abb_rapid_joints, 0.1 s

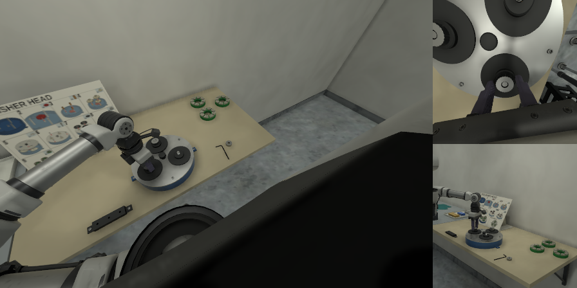R joints -75 98 90 127 84 86 12, 616 74 97, 0 0 -100, -90 -43 0, 40. Torso joints 618. Base. Camera 236 -35 602, 54 -29 -79, -47 -88 0
MoveAbsJ [-74.7,97.6,90.0,127.0,83.9,85.6,12.3], vmax, fine, tool0;
g_MoveTo 40.0;
Set_torso [617.7];
Set_base [0.0,0.0,0.0];

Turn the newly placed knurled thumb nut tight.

MoveAbsJ [-74.7,98.6,90.5,126.9,83.3,84.7,-14.0], vmax, fine, tool0;
Set_base [0.1,-0.1,0.0];
